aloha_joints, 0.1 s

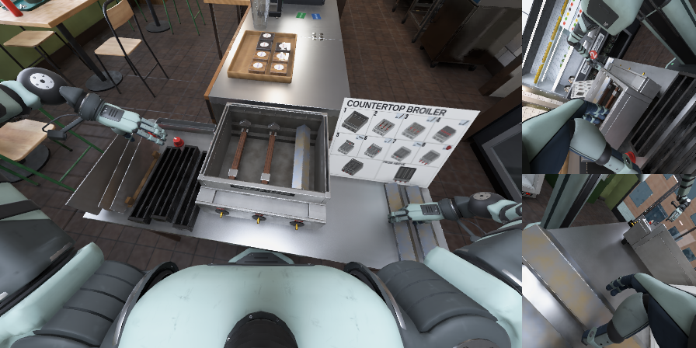R joints 129 57 -42 82 -44 -52 -120, 281 -507 766, 0 -1 -100, 15 99 -1, 69, tips 12 -1 104, 19 80 105, 5 80 105, -8 34 55. L joints 144 32 -25 83 -68 -61 -81, 455 334 996, 16 -11 -98, 16 98 -9, 81, tips 13 10 103, 18 -89 104, 3 -89 105, -11 -90 102. Torso joints 672. Base. Head 0 60. Camera 120 -1 1388, 49 0 -87, 0 -100 0
[2.515, 0.556, -0.442, 1.442, -1.182, -1.069, -1.410, 1.00, 0.013, 0.010, 0.103, 0.018, -0.089, 0.104, 0.003, -0.089, 0.105, -0.011, -0.090, 0.102, 2.251, 1.001, -0.732, 1.437, -0.769, -0.914, -2.088, 0.85, 0.012, -0.001, 0.104, 0.019, 0.080, 0.105, 0.005, 0.080, 0.105, -0.008, 0.034, 0.055, 0.672, 0.000, 0.000, 0.000, 0.002, 1.051]

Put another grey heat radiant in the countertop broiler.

[2.515, 0.556, -0.443, 1.443, -1.182, -1.068, -1.411, 1.00, 0.013, 0.010, 0.103, 0.018, -0.089, 0.104, 0.003, -0.089, 0.105, -0.011, -0.090, 0.102, 2.194, 1.029, -0.675, 1.407, -0.755, -0.908, -2.097, 0.86, 0.012, -0.002, 0.104, 0.020, 0.081, 0.105, 0.005, 0.080, 0.105, -0.008, 0.034, 0.054, 0.672, 0.000, 0.000, 0.000, 0.002, 1.050]
